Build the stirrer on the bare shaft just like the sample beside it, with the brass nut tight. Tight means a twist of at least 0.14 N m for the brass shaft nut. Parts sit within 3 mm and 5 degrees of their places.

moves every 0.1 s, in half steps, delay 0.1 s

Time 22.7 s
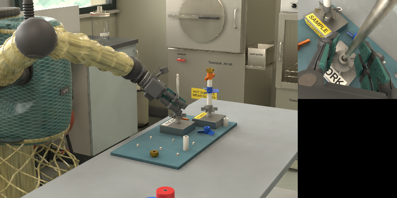C516 R527631689577563500500500400042e420554596

R459486499
R444478486
R444478467500502500500
R468492437500504500500
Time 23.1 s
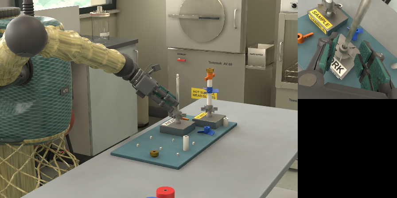C516 R518628687577564500500500400042e414552593

R496506415500506498500
R513512403500508498500
R517512402500508498497
R524508405500510498500
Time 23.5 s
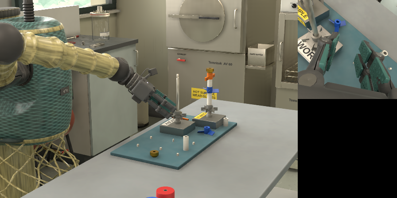C516 R517629669578563496495500400042e399556586

R528508406500514498500
R531506409499514496500
R529506418499512496500
R521504436500510498500
